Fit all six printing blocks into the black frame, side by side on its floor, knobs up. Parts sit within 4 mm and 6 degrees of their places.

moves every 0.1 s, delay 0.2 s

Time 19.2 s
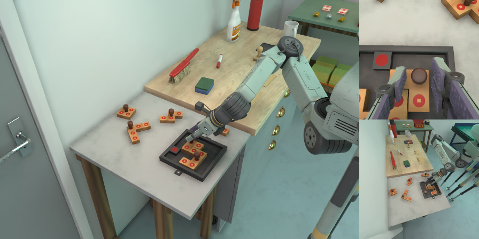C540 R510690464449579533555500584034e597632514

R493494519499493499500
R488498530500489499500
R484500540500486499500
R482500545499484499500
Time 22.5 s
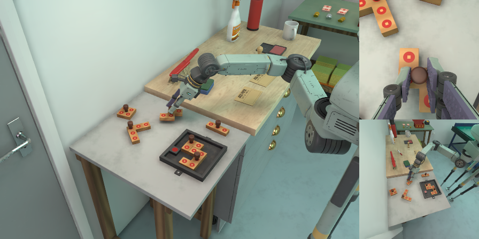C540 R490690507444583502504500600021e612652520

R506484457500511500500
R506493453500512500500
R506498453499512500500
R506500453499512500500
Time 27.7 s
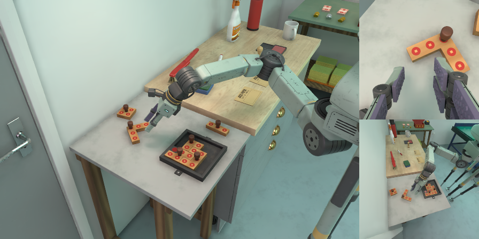C540 R467685475442582502504500600039e583646513

R473501524500486502500
R483501514500491501500
R492500506500496501500
R497500502
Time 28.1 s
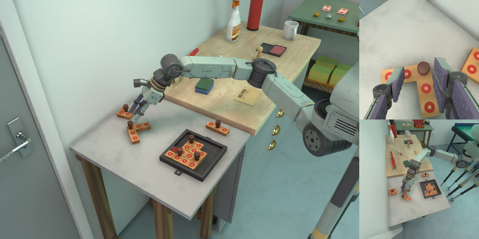C540 R453685488442580487479500598039e577653512

hold
R500501500500500500500
hold
R500500500
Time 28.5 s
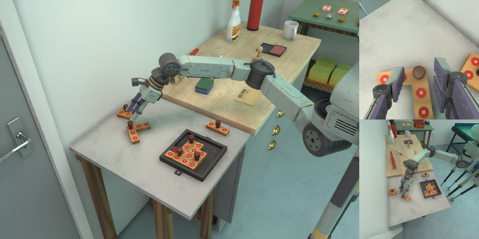C540 R452685489441580486476500597039e575655511

hold
R498504499
R496509499
R495515499
R495518499
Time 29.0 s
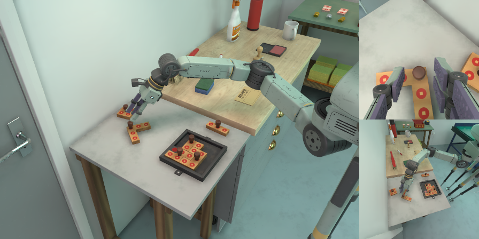C540 R451686489442580486476500597039e575655511

R496518499
R497515499500500500461
R498510500
R498504500
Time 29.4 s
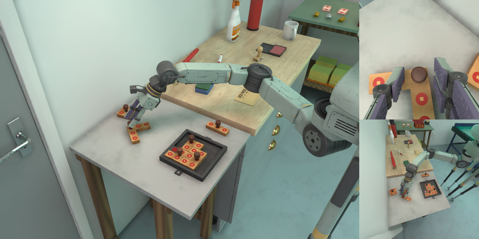C540 R449693488442580486476500597039e573658511

hold
hold
hold
R502488499500501500500
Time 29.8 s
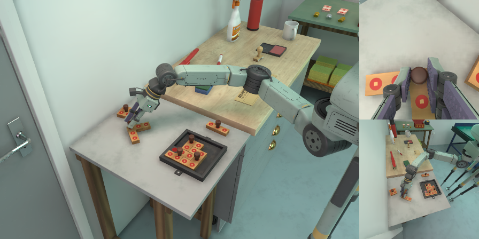C540 R449695488442580486476500597021e573660511

R506475499500502500500
R516465497500507500500
R527463494500513500500
R540471491500519500500e530473509
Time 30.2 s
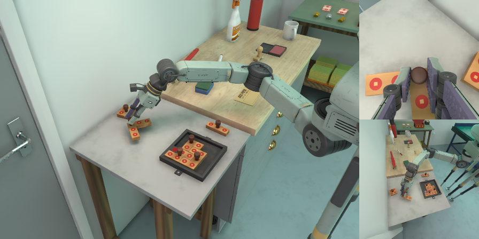C540 R450688488441580487479500598021e574657511

R549484488500523499500e535476509
R553493488499525499500
R554499488499525499500
R555502488500526499500
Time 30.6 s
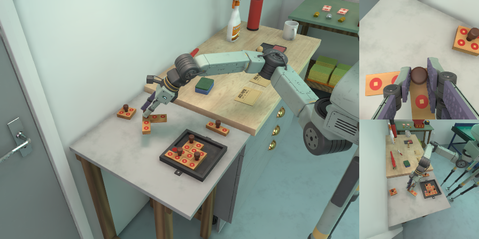C540 R469678484440580506509500600021e586645514

R554503488500526499500
R551504488500524499500
R545505490499521499500
R535504492499517499500
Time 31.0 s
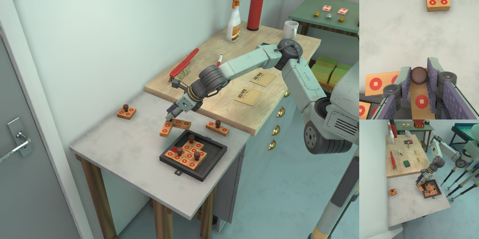C540 R492678478446579527545500589021e598635515

R525502494500513499500
R515501497500508499500
R507500498
hold
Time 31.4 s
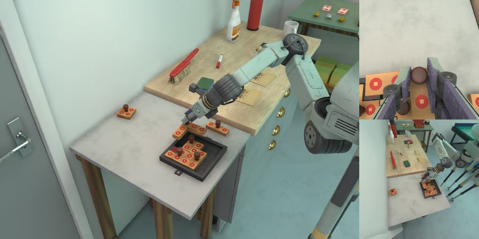C540 R506679475453580539564500577021e600630513

hold
R500500500
hold
R500501500
R500504500500501500500
R501508499
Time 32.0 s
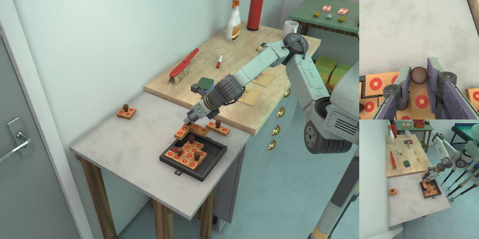C540 R507680475454580539565500576021e601629513

R501513499
R500516500
R500515500
R500513500
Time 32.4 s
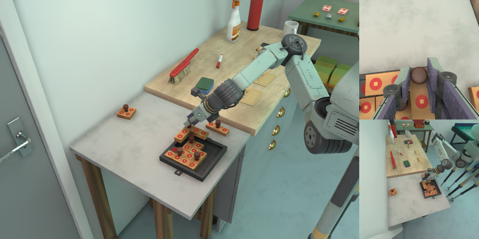C540 R507684475455580540566500575021e600630513

R500512500
R500511500
R500510500
R500508500
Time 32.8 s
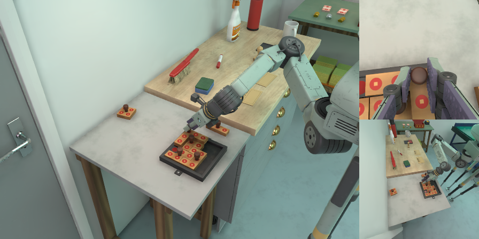C540 R507690475455580540566500575021e599632514

R500506500
R500504500
hold
hold
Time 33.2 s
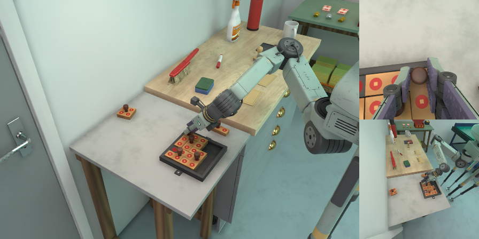C540 R507693475455580540566500575021e598634515

R501501500500500500513
hold
hold
hold
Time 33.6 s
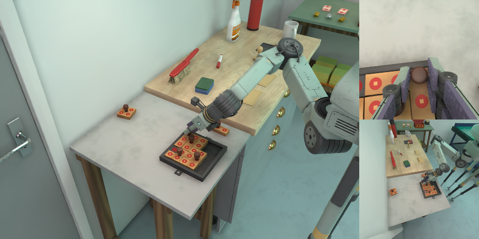C540 R507693475455580540566500575024e598634515

hold
hold
R499492500
R497478501
R491469505500499500505
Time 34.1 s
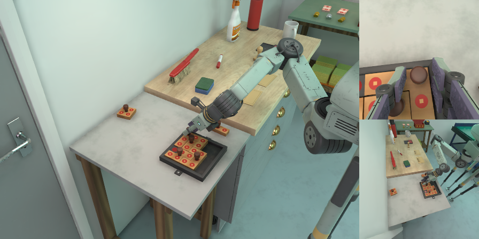C540 R507693475455580540566500575034e598634515

R482469511
R471477518500499500500
R461487524500498500500
R455496527500498500500
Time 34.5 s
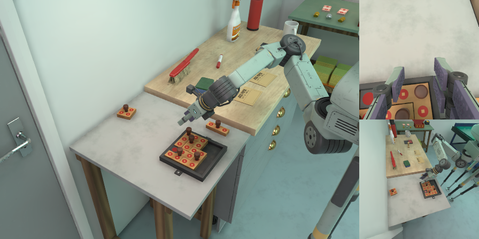C540 R501681478454580539565500576039e598630513

R453499528500498501500
R453500528501498501500
R452501529501498501500
R452502529500497501500
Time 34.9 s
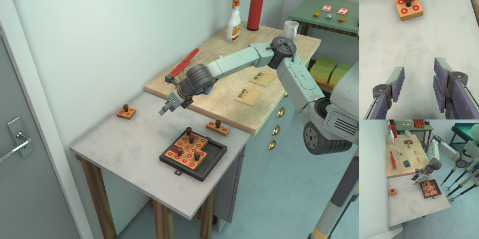C540 R482678490453580537563500578039e590632512

R453502528
R453503528501498501500
R454507527501497501500
R459510525
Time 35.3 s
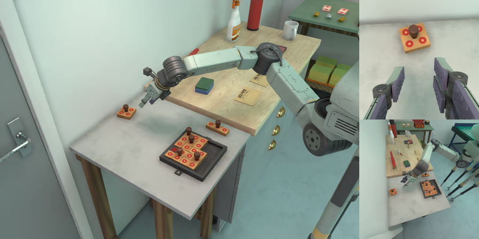C540 R461679502452580536561501580039e578636509

R466514520501499500500
R477512513501499501500
R487509507501499501500
R495504504
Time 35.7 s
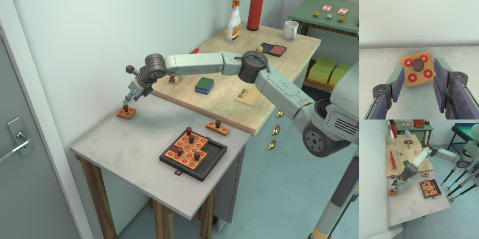C540 R445683512452581534558500581039e565642504

R499501501
hold
hold
hold
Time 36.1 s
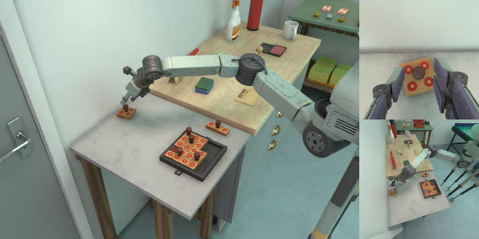C540 R443685513451580535558500582039e562644502

R498505501
R497510502
R496515502
R496518502
R496518503
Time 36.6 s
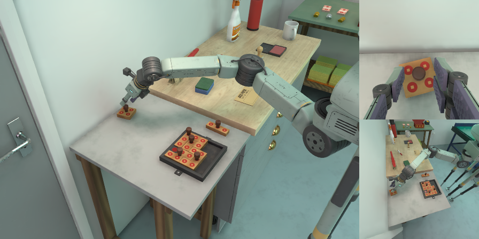C540 R442687514451580535558500582039e562645502

R497515503500500500461
R498510501
R499505500
hold
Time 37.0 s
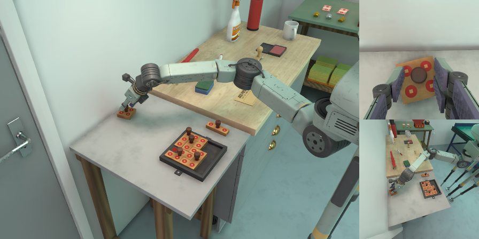C540 R440694515451580535558500582039e561649502

hold
hold
R502488499500499500500
R505475497500498500500
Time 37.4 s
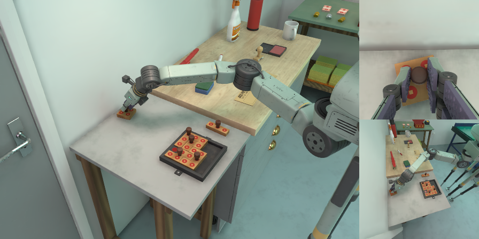C540 R440696515451580535558500582021e560649502

R516464490500493500500
R527463482500488500500
R540468474500483500500
R549480468499478500500
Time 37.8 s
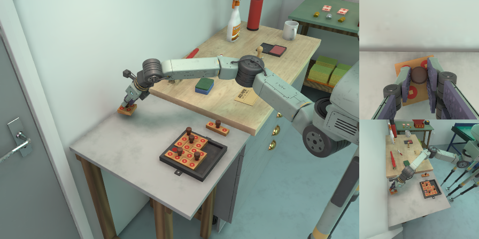C540 R443687513449580532554500584021e564645504

R552491466499476499500
R555497465499476499500
R555500463499475499500
R555500463499475499500
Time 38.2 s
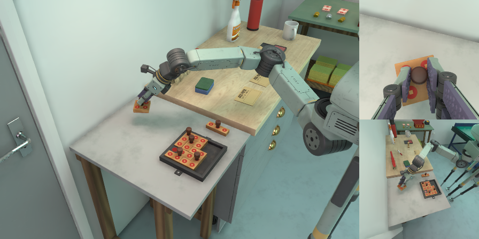C540 R463677500442579517527500596021e585641513

R555500463499475499500
R555500464499475499500e541521506
R555501464499475499500e538525504
R555501464499475499500
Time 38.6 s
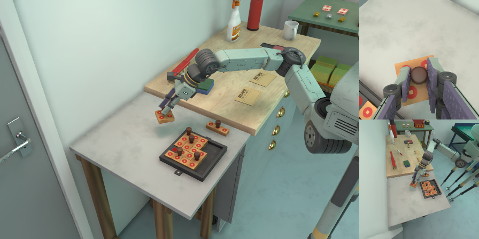C540 R487676485440580495491500600021e607646519

R553500465500476500500
R551500466500477500500
R544501471499480499500
R535503477499484499500
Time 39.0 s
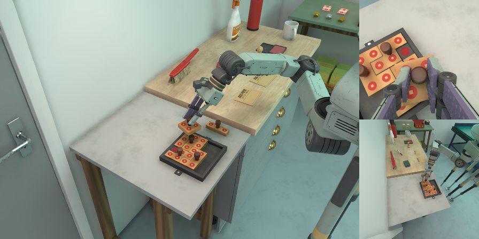C540 R510676469445580474457499590021e623656519

R524508484499489499500
R515513490499493499500
R507518496
R503521498500498500500
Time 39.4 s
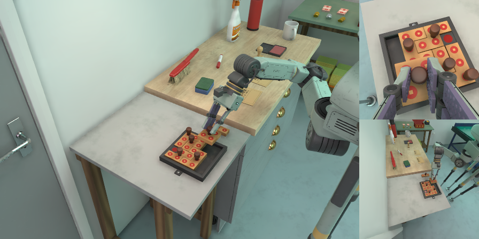C540 R526678459453580462437500577021e630663518

R500516499
R500508500
R500503501
hold
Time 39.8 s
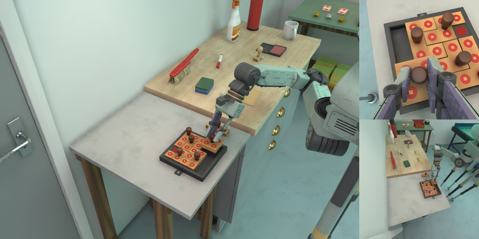C540 R528686458455580460434500575021e633669518

R500500500
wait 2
R500501500
R501502500
R501504500
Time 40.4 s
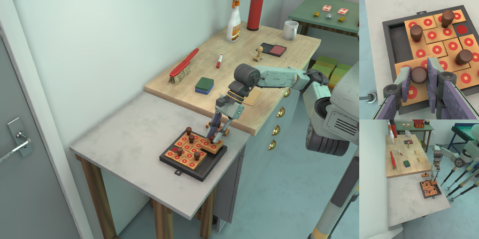C540 R528687458455580460434500575021e633669517

R500506500
R500508500
R500509500
R500510500500501500500
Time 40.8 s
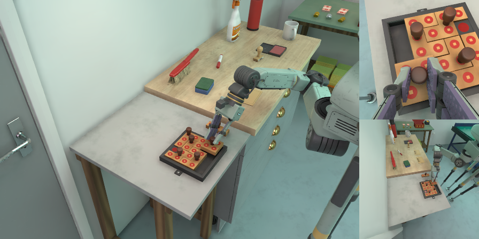C540 R528689458455580460434500575021e633670517

R500509500
R500507500
hold
R500501500
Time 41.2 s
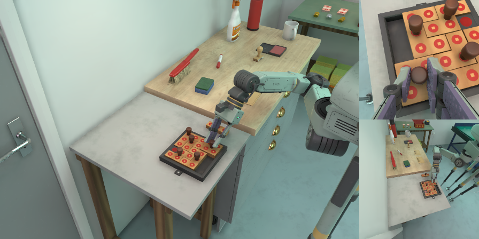C540 R528693458455580460435500576021e634673517

hold
hold
R500501500500500500513
hold
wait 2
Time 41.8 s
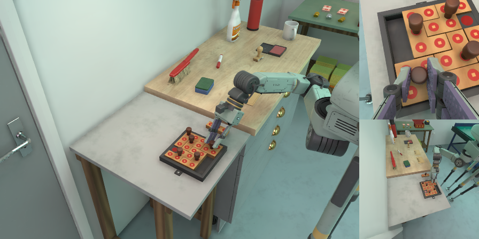C540 R528694458454580460435500576021e635673517

hold
hold
R500493500
R500482500
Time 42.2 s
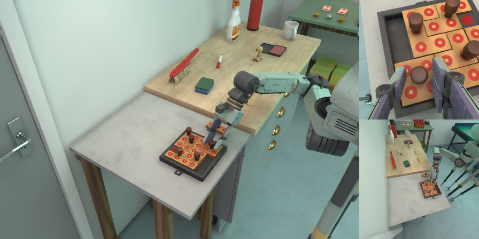C540 R528694458455580460435500576034e635673517

R501477503
R503478509501499498500
R506484521503497496505
R510492535506496494500
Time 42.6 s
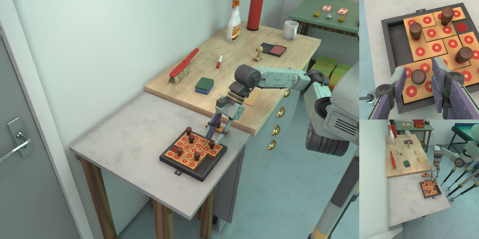C540 R528686459455580461435500576034e634670517

R512500545507496493500
R514503551508496492500
R513504546508496492500
R511505539507496493500
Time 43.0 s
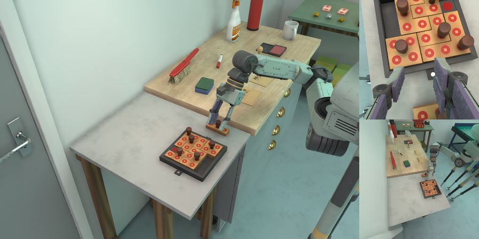C540 R533684475464587465430500572039e636664517

R508505527505497495500
R504503515503499497500
R501501506502500499500
hold
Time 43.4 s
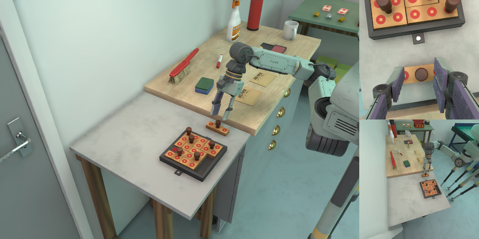C540 R537685490474592471427501568039e637661517

hold
R500505500
R499510499
R498515499
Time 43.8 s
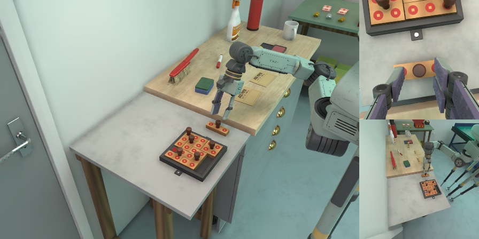C540 R537686491474593473427500568039e637660517

R498518498
R498518498
R498515498500500500461
R499509499
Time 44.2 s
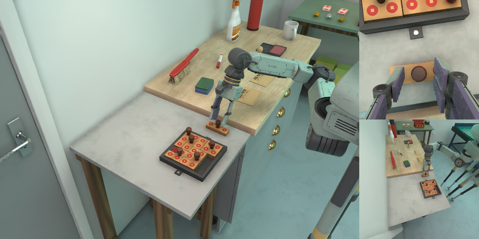C540 R537692490474593473427500568039e638663517

R500504500
hold
R500500500
hold
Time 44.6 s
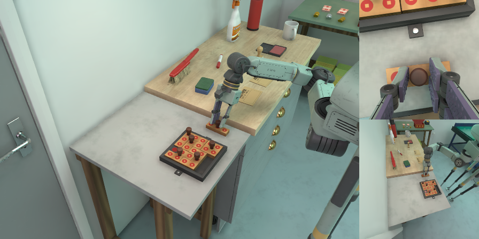C540 R536696490474593472427500568022e638666516

hold
R500488499500501500500
R499474496500503500500
R496465490500508500500
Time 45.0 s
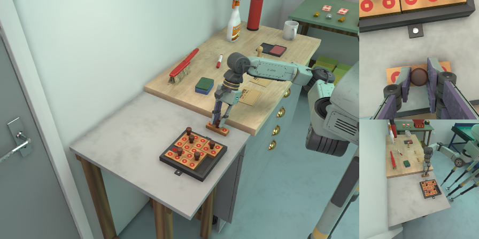C540 R536696490474593472427500568020e638666516

R494465482500514500500
R491473474500522500500
R490484469500527500500
R489493466500529500500e490471499
